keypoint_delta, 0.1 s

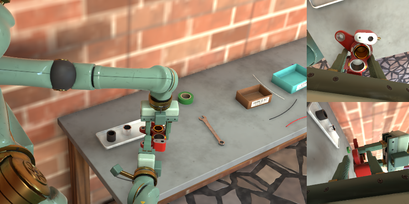R 35 944 1056, 4 -1 100, 0 -100 -1, 42. L 66 940 1102, 0 100 0, 100 0 6, 48. Camera 1071, 3 59 80, 100 -6 0

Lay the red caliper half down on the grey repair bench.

R500501498499504500499495500 L499498501461501497541501502
